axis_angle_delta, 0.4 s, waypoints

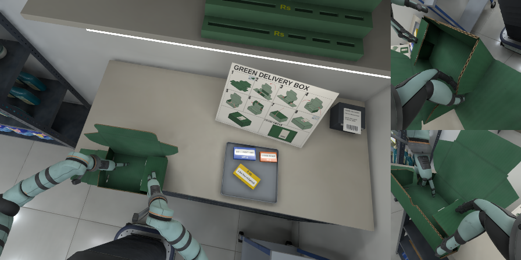R 441 -93 936, 2 25 -97, 96 28 9, 81, tips 13 -8 104, 18 86 105, 3 94 104. L 510 125 875, 27 31 -91, -11 95 29, 35, tips 14 -32 105, 18 -42 100, 2 -117 96. Base. Camera 384 -277 1861, 34 6 -94, 19 -98 1

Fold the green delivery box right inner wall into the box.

right position: -0.1 -0.2 -1.2; rotation: 0.47 -0.88 0.03 8.8; gripper: 6.8; thumb: 0.0 0.0 0.0; index: 0.0 0.1 0.0; middle: -0.2 -1.9 0.1
left position: 0.0 0.0 -0.2; rotation: 0.84 0.54 -0.02 0.7; gripper: 1.9; thumb: 0.2 -1.4 -0.6; index: -0.1 1.3 -0.9; middle: 0.0 0.0 0.0
base: 0.0 0.0 0.0
